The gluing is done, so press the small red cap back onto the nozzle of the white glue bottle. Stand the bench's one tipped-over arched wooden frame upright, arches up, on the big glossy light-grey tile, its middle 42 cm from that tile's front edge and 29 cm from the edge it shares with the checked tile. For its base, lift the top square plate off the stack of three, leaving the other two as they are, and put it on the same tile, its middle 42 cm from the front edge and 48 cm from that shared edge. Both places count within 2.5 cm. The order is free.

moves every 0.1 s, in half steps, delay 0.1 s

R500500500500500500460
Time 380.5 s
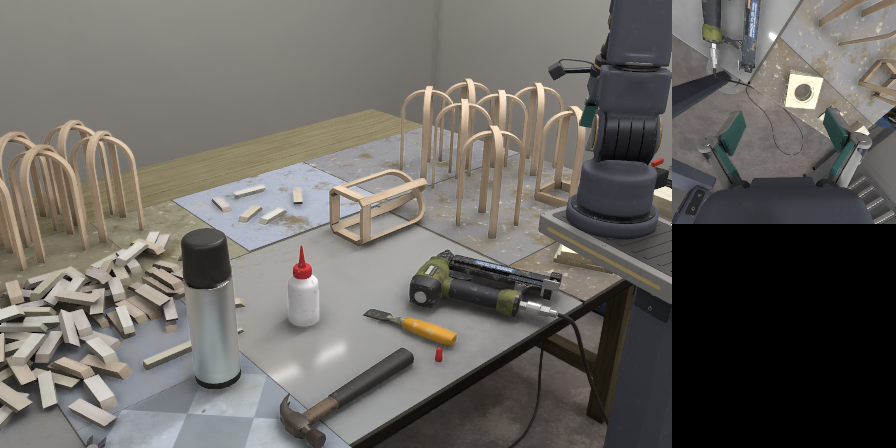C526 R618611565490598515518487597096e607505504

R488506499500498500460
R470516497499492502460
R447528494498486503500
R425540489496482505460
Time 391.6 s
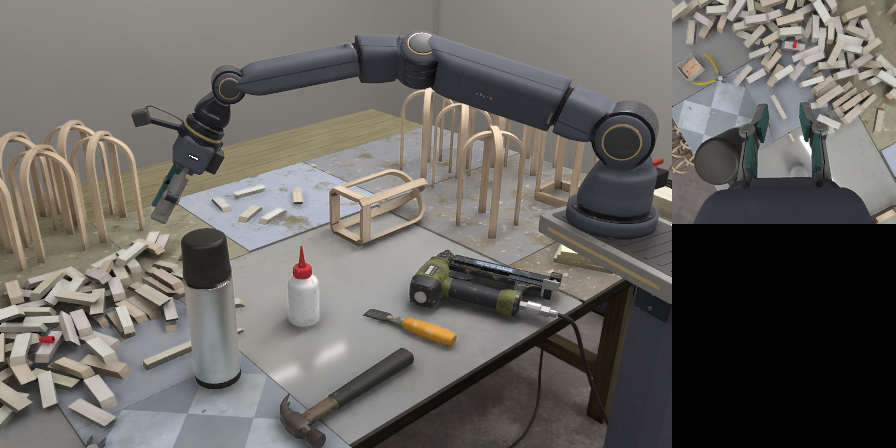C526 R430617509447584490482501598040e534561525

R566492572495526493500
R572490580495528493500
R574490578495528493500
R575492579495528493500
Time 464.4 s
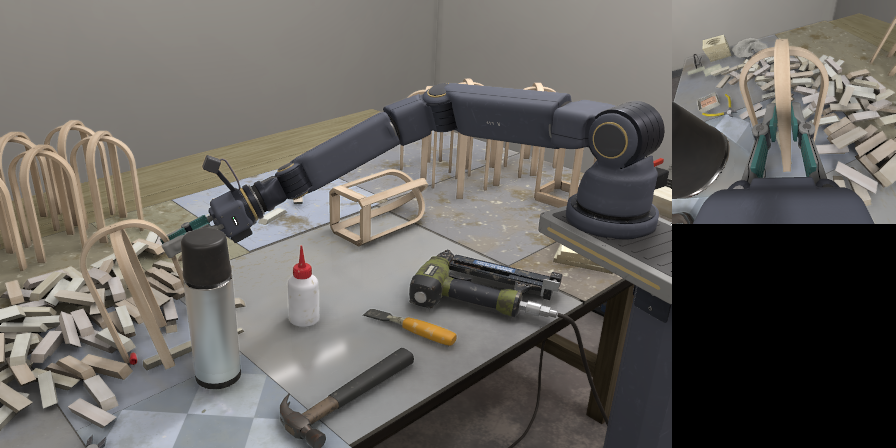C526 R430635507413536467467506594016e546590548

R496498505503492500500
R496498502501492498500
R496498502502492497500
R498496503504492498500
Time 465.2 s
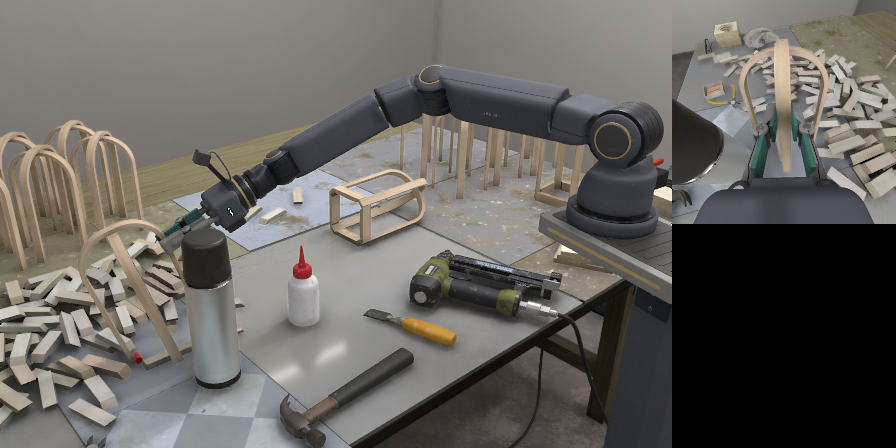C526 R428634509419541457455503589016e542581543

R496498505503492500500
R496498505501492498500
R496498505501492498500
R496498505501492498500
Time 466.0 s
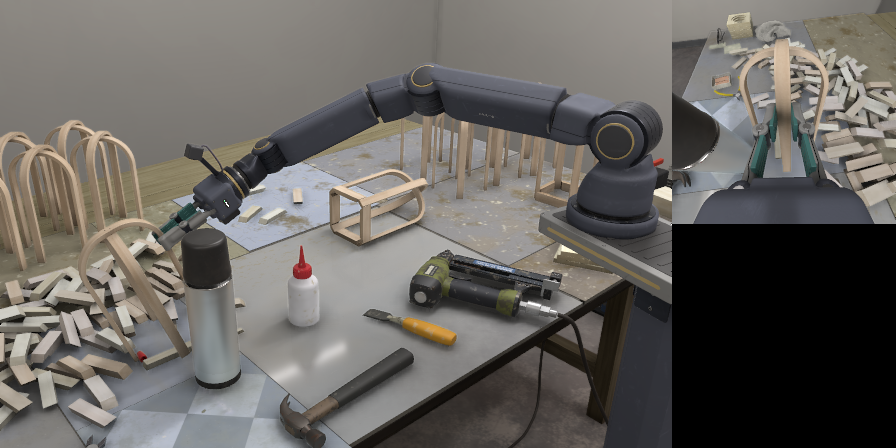C526 R427633510426544449445502583016e538580539

R496500505501492498500
R498498506501492498500
R499498507501492498500
R501498508501494498500
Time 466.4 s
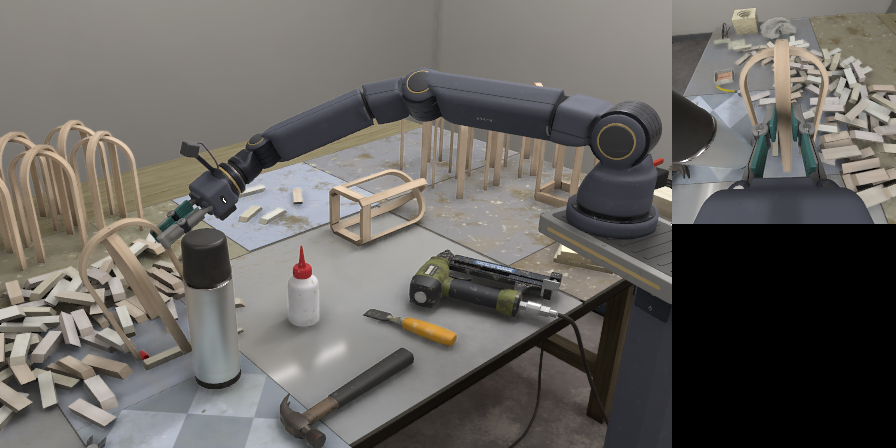C526 R426633511430546445439501579016e536582535

R503498510501496498500
R503498510501496498500
R504498511500496497500
R505498509500496497500
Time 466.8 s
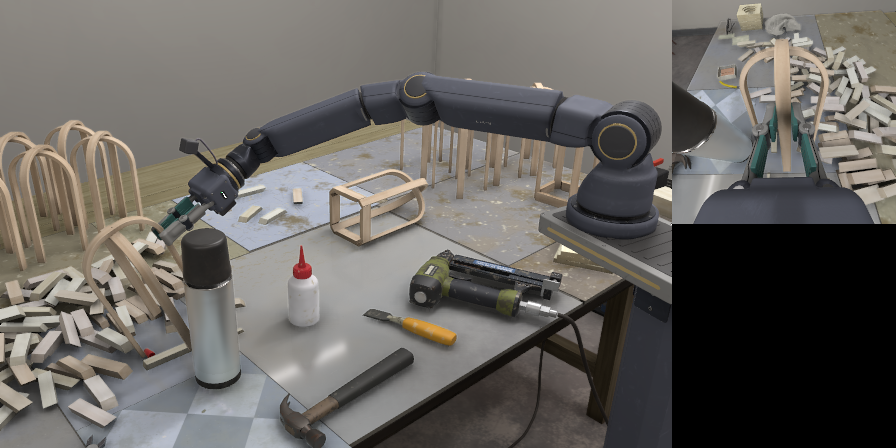C526 R427632514433547443436502577016e535583534

R505498509
R508500509
R510498510500502500500
R511498509500504497500
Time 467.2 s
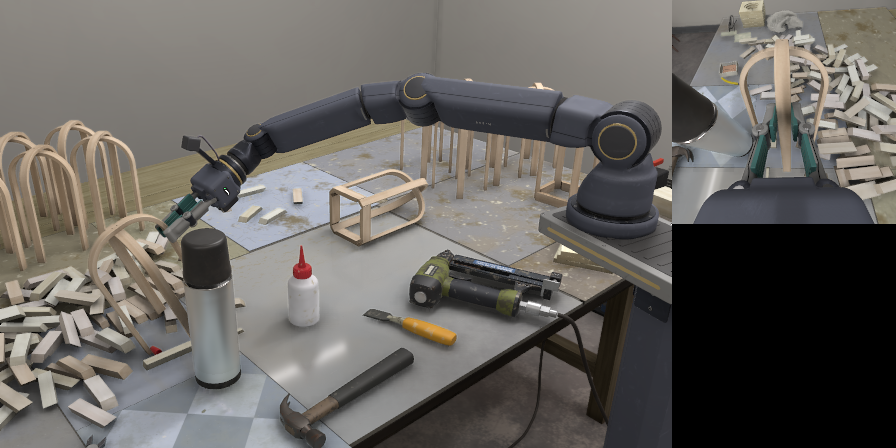C526 R428632516434548442435502576016e536582536

R510498510
R508500509500502500500
R511500509500502500500
R511498509498502499500
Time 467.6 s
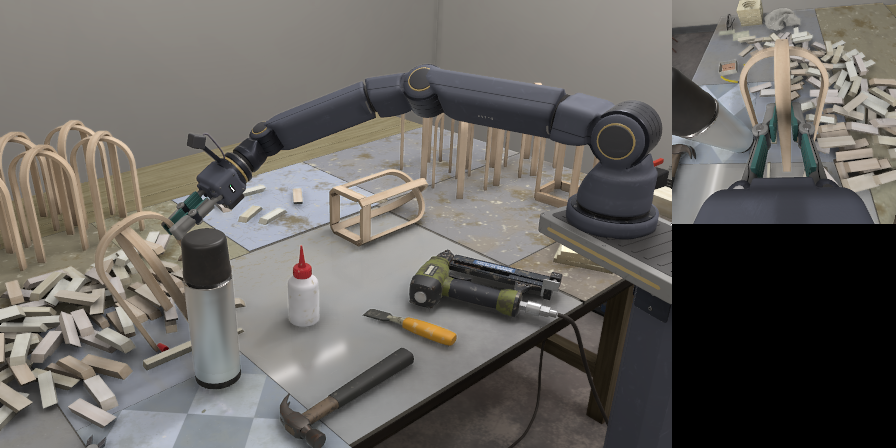C526 R430632518433549444437503578016e538579539

R508498509498502499500
R508498509
R506500505500502500500
hold
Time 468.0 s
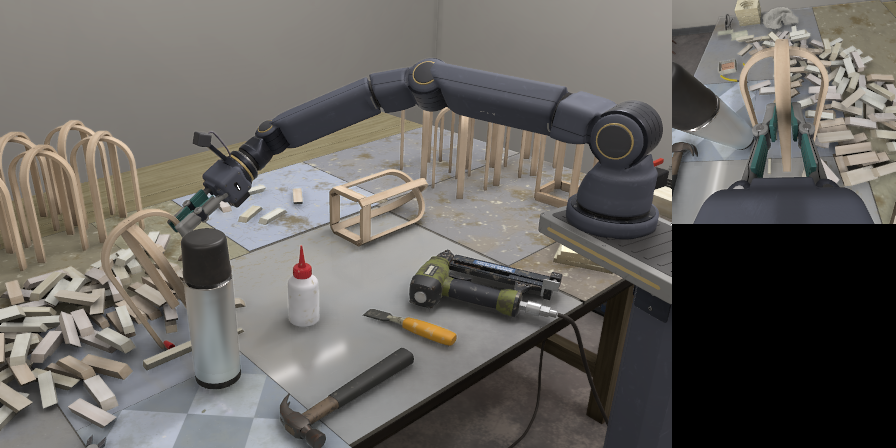C526 R432632520433549444438504578016e540578540

hold
hold
R503498502501500498500
R509498505
R511498506503502500500
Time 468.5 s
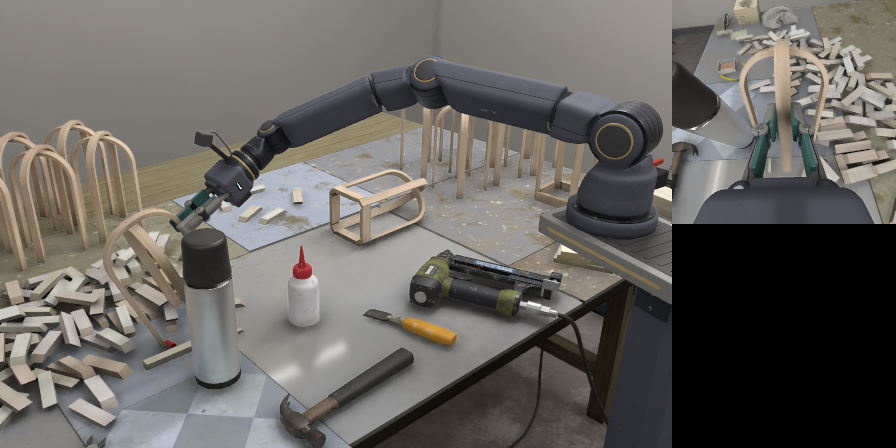C526 R433632520433550445438504579016e540577541

R511498506
R512498504501502498500
R512498504
R511498506501502498500
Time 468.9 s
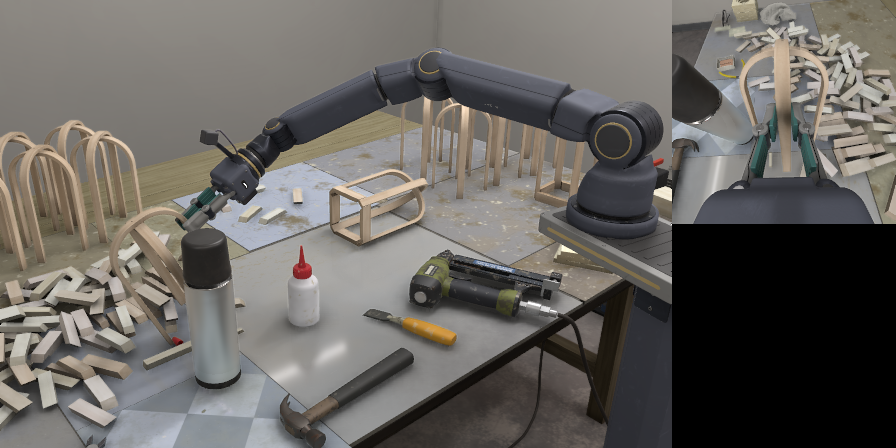C526 R436631521432551447440503580016e543573544

R511498506501502498500
R510498503501502498500
R510498503501504498500
R512498504
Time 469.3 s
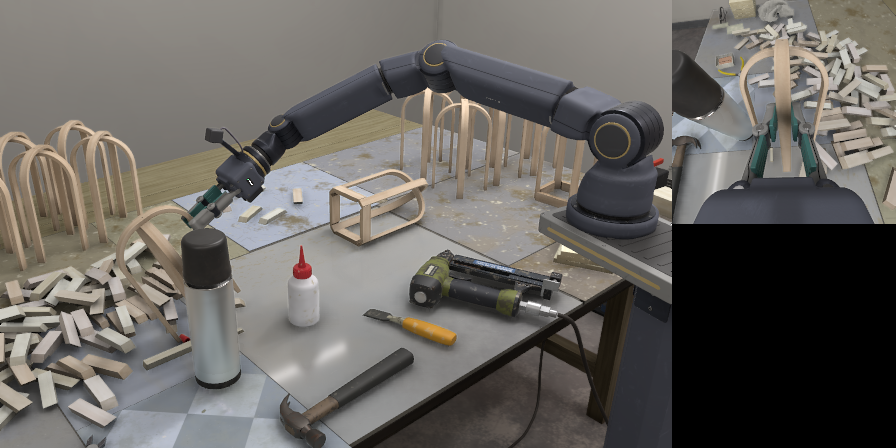C526 R438631522432553449441503581016e545570545

R512500504501502498500
R510498503503504500500
R510498503
R506498502500502500500
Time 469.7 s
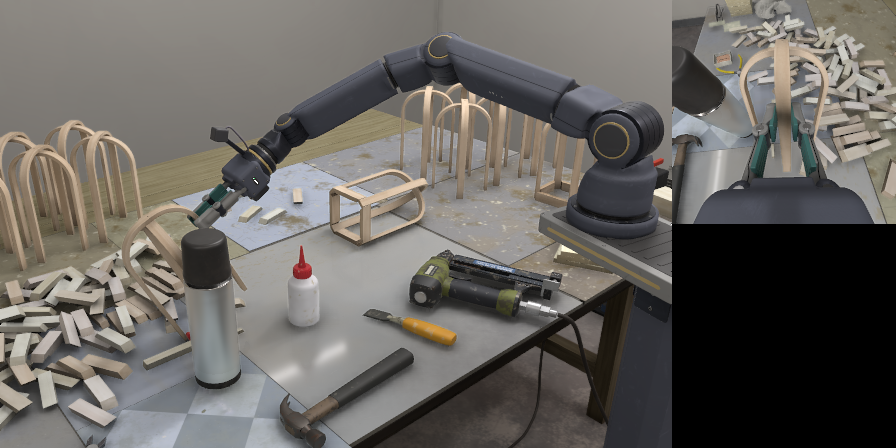C526 R440631523431554452444502583016e547568547

hold
R500500500
hold
hold
R496500499498498499500
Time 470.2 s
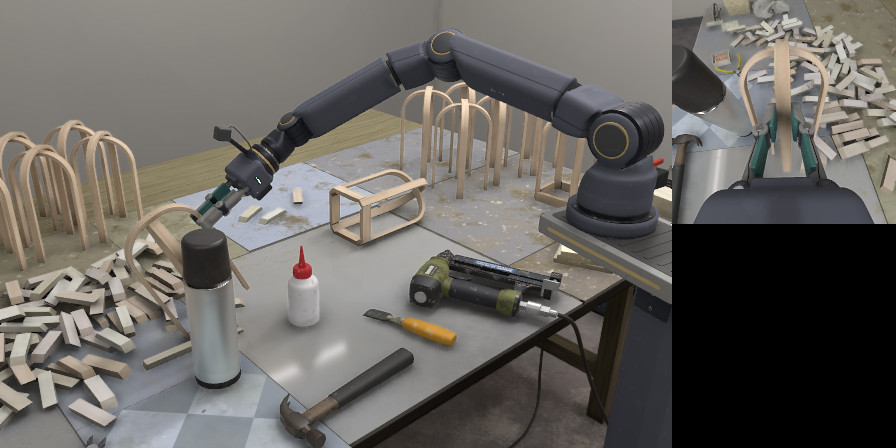C526 R441631523431554452444502583016e547567547

R494498498498496496500
R494498498498496496500
R494498501498496496500
R499500502
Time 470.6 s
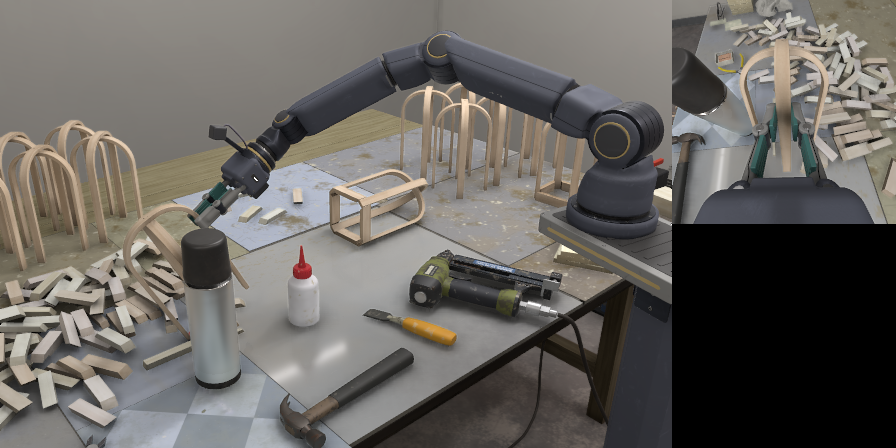C526 R439630523434555449442505581016e545568545

R503500505
R508500506
R509500505
R509500505
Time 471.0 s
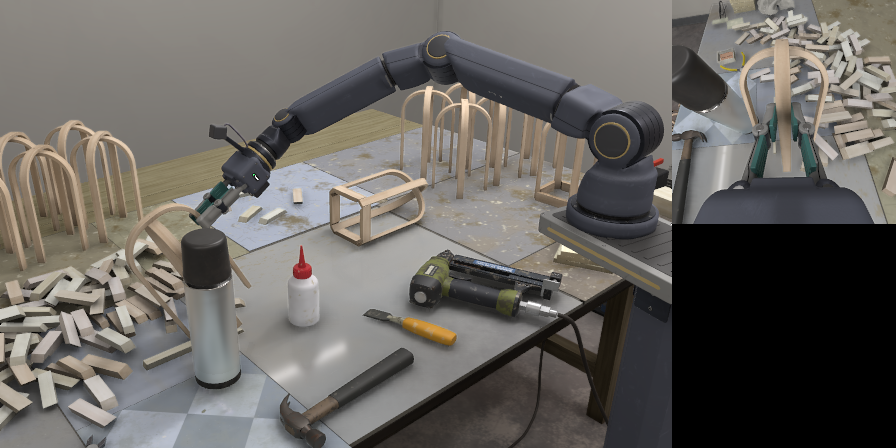C526 R441631524434555449442505581016e545568545

R509500505
R511498506
R512498507
R511500506
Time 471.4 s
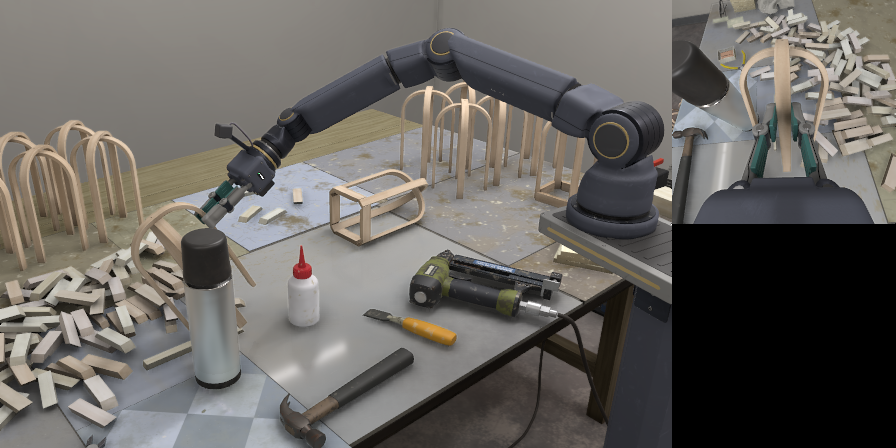C526 R443630525434555449442505581016e547567547

R512500504500502500500
R512498504
R511498506
R512500504502500501500
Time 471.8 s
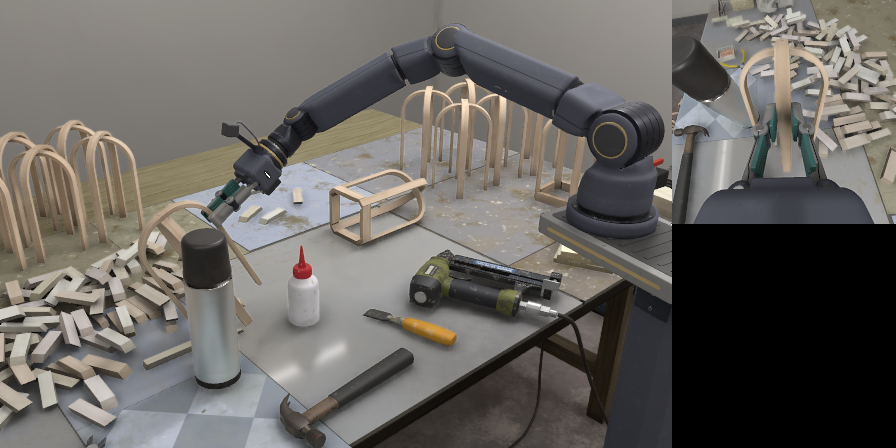C526 R445630526434555450442505582016e550566549

R512500504
R511500506500502500500
R511500506
R512500504500502500500
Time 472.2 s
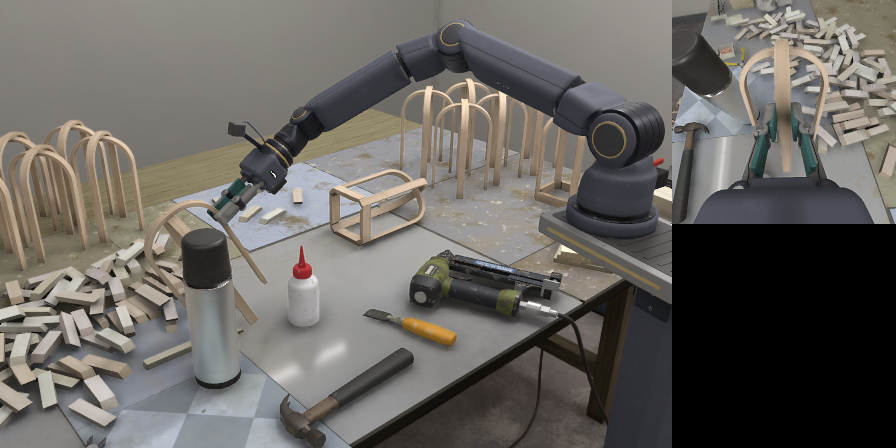C526 R448630527433556451443505582016e552564550

R513500505
R512498507500502503500
R512500504
R512500504
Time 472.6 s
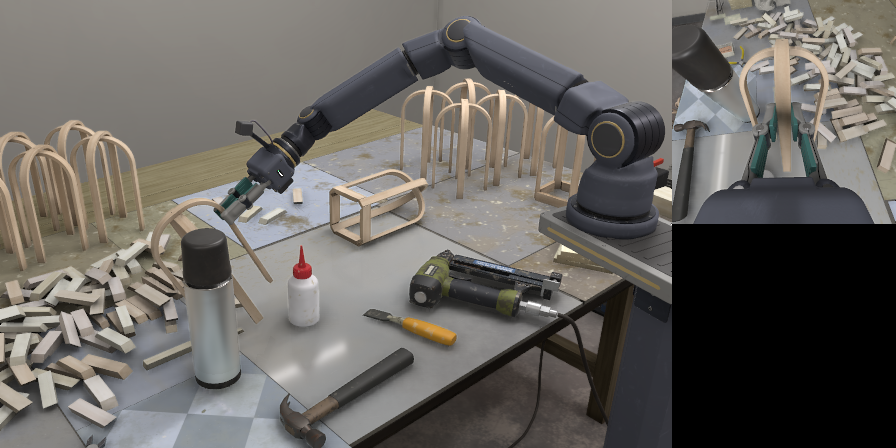C526 R451630529432555452444504583016e555563553

R512500504
R511500506502500501500
R511500506
R512500504
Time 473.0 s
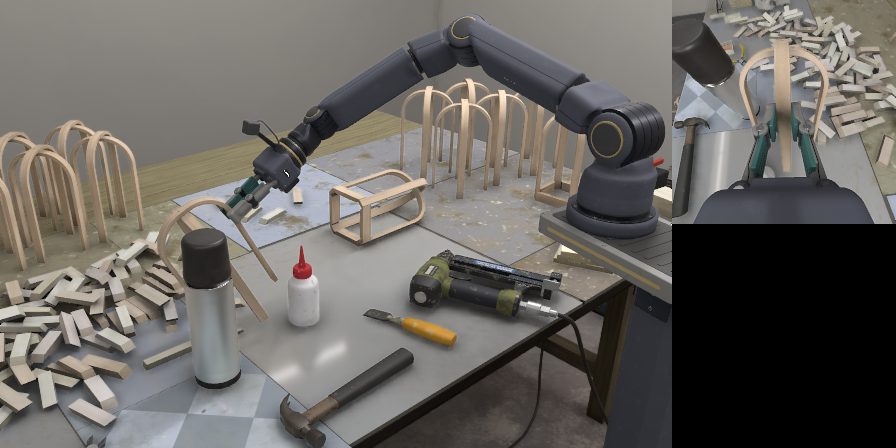C526 R453630530432555452444503583016e558562554

R510500503
R506500502500500503500
hold
hold
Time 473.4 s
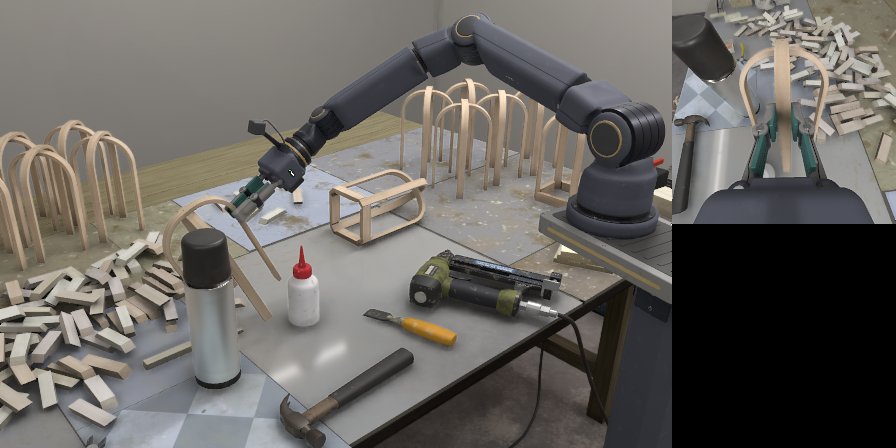C526 R455631530431554452444502583016e559562555

hold
R504500501
R509500502
R510500503500502500500
R510500503
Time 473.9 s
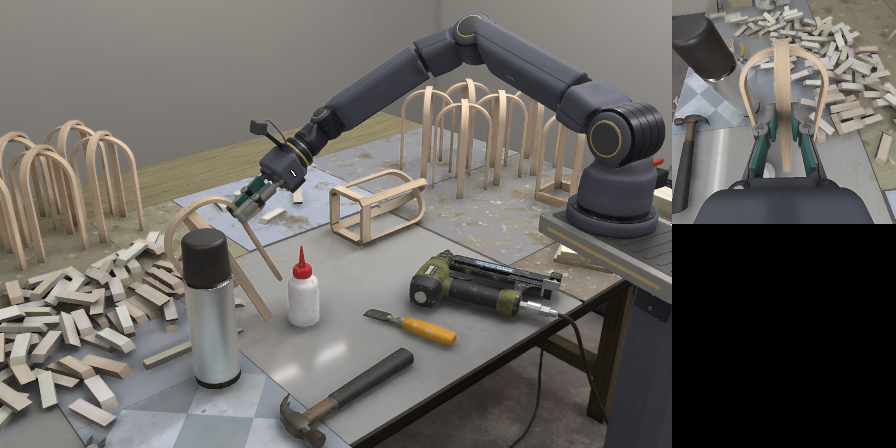C526 R456631530431554452444502583016e560562556

R512500504500502500500
R513500503500502500500
R512498504500502500500
R512498504500502500500
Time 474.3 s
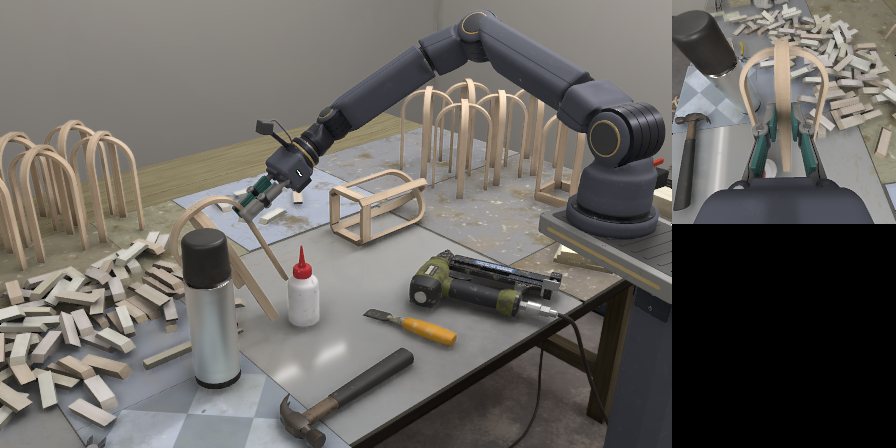C526 R459631531430555454446502584016e563561558

R512500504
R512500504500502500500
R512500507
R512500507
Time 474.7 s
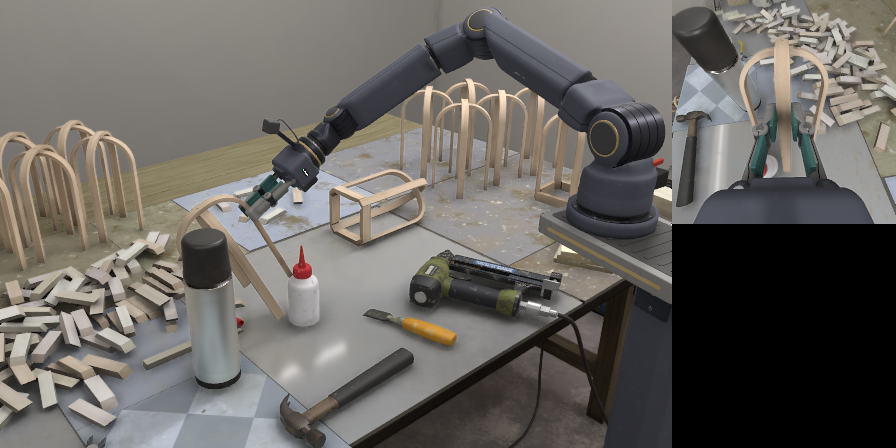C526 R461631532429555455447502585016e566560559

R512500504500502500500
R510498503
R502492501
R494486498499500502500
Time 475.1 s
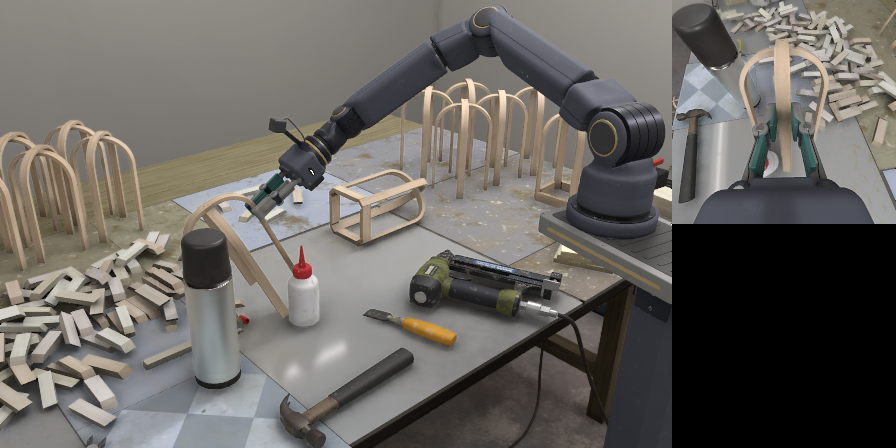C526 R464630533429555456448502586016e567559560

R490480500499502504500
R489476504499504504500
R489470517498508506500
R489466530495512509500
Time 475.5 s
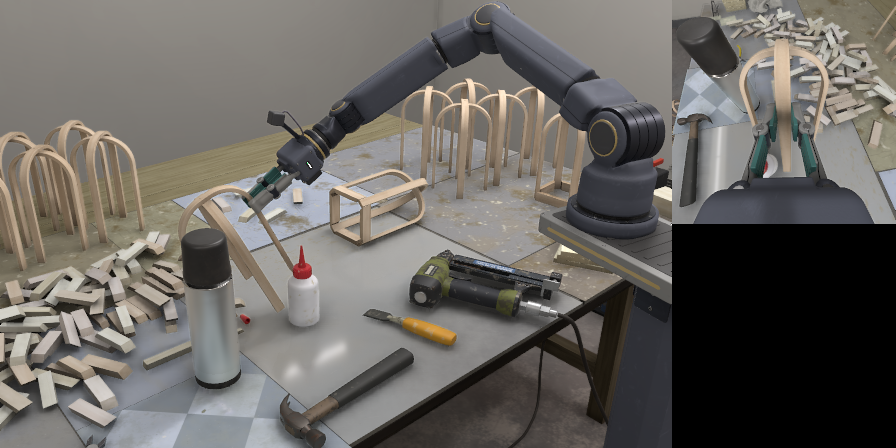C526 R462626534427553457450501587016e568558559

R494466541496516512500
R497468546496522512500
R503476551497526510500
R508486555497530510500
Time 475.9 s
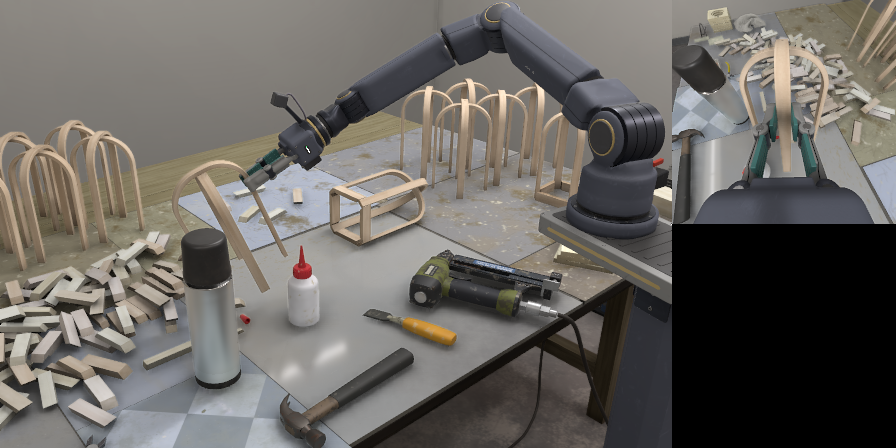C526 R460618543417546467463500593016e576560563

R511492551497528510500
R509494543497524508500
R507496531498518506500
R504496518499510504500
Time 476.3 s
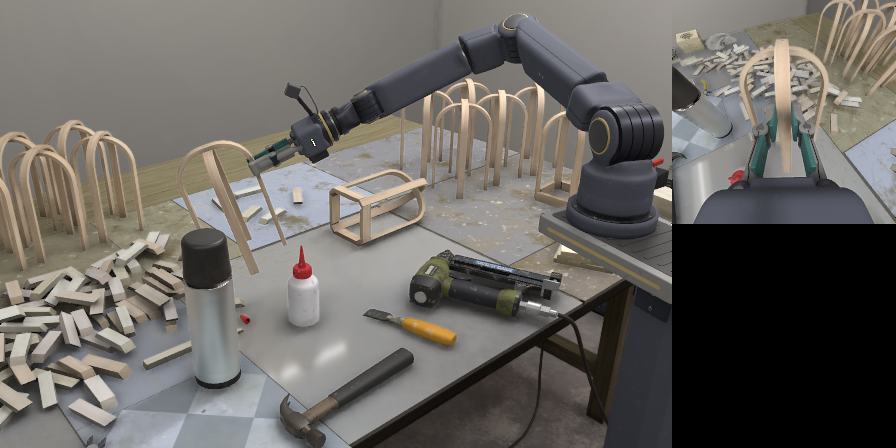C526 R462617553410540482481500598016e582565567

R503498510500504503500
hold
hold
hold
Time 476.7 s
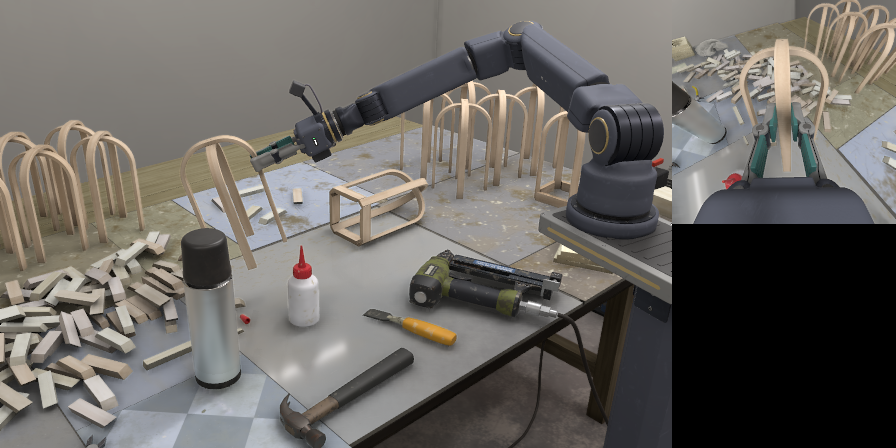C526 R463616555409538487486500599016e585568569

hold
R502500504499508502500
R504500511499516504500
R508500519499524507500e521544512
R516498525501532508500e526552513
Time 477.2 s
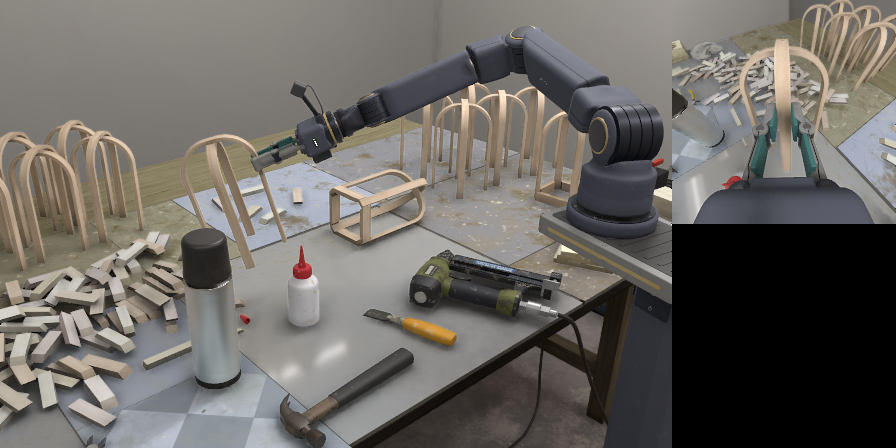C526 R463617557407537494494500600016e587574570

R523492529503534510500e531560512
R534488532501534511500
R545484533501536511500
R554480535503536510500
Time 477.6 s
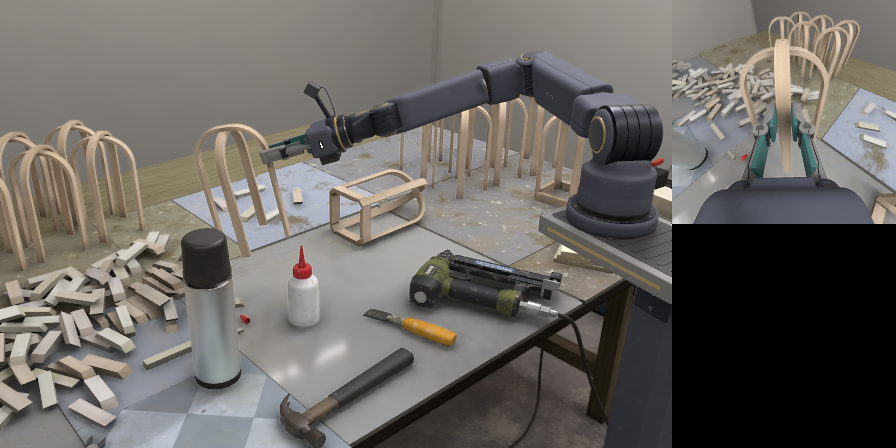C526 R470615563407530520520500598016e595586572

R566476536503536510500
R574474538504534511500
R582472539505534509500
R586472539505536509500
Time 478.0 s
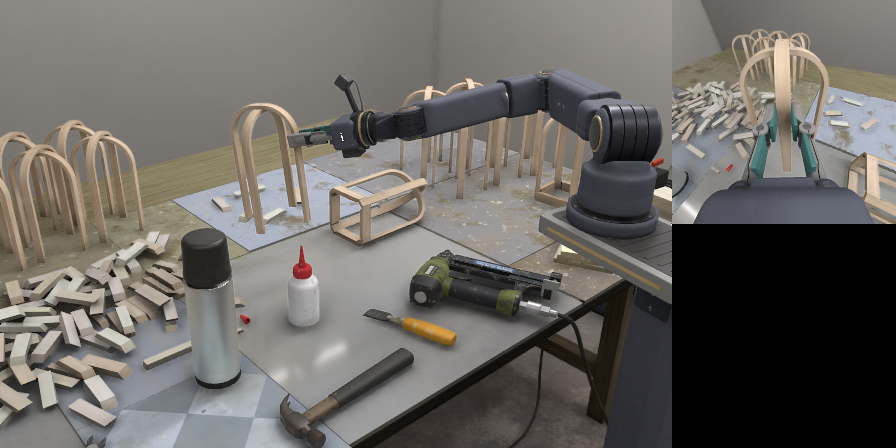C526 R485609572413522545546500589016e605591573

R591474543505536507500
R594476546505536507500
R595482547503536505500
R598486547502534504500
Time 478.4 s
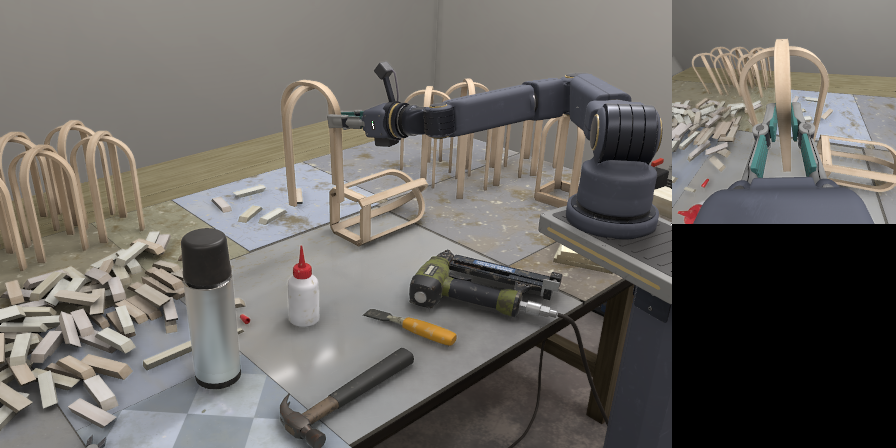C526 R506603581428515567568500573016e617593571

R598490547503534502500
R597494548502534501500
R599496549500532500500
R600498548501530498500
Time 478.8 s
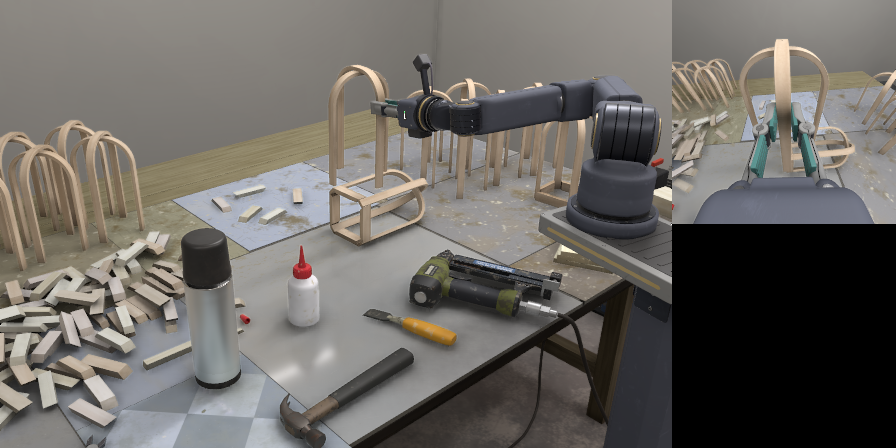C526 R527601591447513584584501554016e630592568

R598504544501530498500
R598510541500530500500
R596516537500530500500
R591522530500528500500e542460479
